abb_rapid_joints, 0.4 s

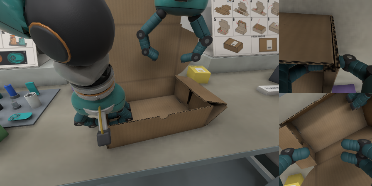R joints 119 45 -110 97 115 -60 -14, 462 -65 166, 1 6 -100, 20 98 6, 48, tips 0 -33 129, 12 32 130, -12 32 130. L joints 94 40 -102 117 56 -73 32, 408 80 23, 35 8 -93, -25 97 -1, 4, tips 0 13 127, 12 -8 129, -12 -8 129. Torso joints 478. Base. Head 0 33. Camera 197 0 252, 84 0 -55, 0 -100 0
T_ROB_R: MoveAbsJ [119.4,45.0,-109.6,97.1,115.4,-59.6,-14.0], vmax, fine, tool0;
T_ROB_R: g_MoveTo 48.0;
T_ROB_R: Set_thumb [0.0,-33.4,129.2];
T_ROB_R: Set_index [11.5,31.8,130.3];
T_ROB_R: Set_middle [-11.5,31.7,130.3];
T_ROB_L: MoveAbsJ [93.8,39.6,-101.9,117.3,56.3,-72.9,32.2], vmax, fine, tool0;
T_ROB_L: g_MoveTo 4.4;
T_ROB_L: Set_thumb [0.0,13.1,127.3];
T_ROB_L: Set_index [11.5,-8.4,128.9];
T_ROB_L: Set_middle [-11.5,-8.4,128.6];
Set_torso [478.2];
Set_base [0.0,0.0,0.0];
Set_head [0.0,33.2];

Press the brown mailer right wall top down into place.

T_ROB_R: MoveAbsJ [115.7,58.6,-112.7,99.8,119.0,-51.4,-0.2], vmax, fine, tool0;
T_ROB_R: g_MoveTo 48.1;
T_ROB_R: Set_thumb [0.0,-33.3,129.2];
T_ROB_R: Set_index [11.5,31.9,130.3];
T_ROB_R: Set_middle [-11.5,31.9,130.3];
T_ROB_L: MoveAbsJ [93.4,39.3,-102.2,116.9,56.2,-72.7,32.2], vmax, fine, tool0;
T_ROB_L: g_MoveTo 0.0;
T_ROB_L: Set_thumb [0.0,0.0,119.3];
T_ROB_L: Set_index [11.5,0.9,123.3];
T_ROB_L: Set_middle [-11.5,1.9,122.7];
Set_base [-0.1,-0.1,0.0];
